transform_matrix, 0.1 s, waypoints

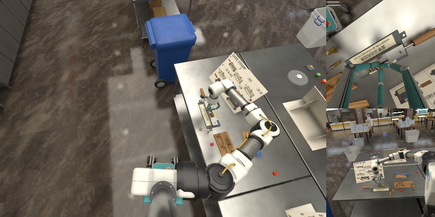R 549 -372 925, -1 -18 -98, 70 -71 12, 6, tips 0 -13 199, 1 1 198, -12 7 199. Base. Camera 38 -8 1997, 42 2 -91, 4 -100 -1
matrix: 0.716 0.698 -0.015 0.549 0.684 -0.706 -0.184 -0.372 -0.139 0.122 -0.983 0.925; gripper: 0.006; thumb: 0.000 -0.013 0.199; index: 0.001 0.001 0.198; middle: -0.012 0.007 0.199
base: 0.000 0.000 0.000

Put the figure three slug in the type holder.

matrix: 0.717 0.697 -0.014 0.548 0.683 -0.706 -0.184 -0.375 -0.138 0.123 -0.983 0.924; gripper: 0.000; thumb: 0.000 -0.006 0.197; index: -0.002 0.000 0.197; middle: -0.003 -0.002 0.195
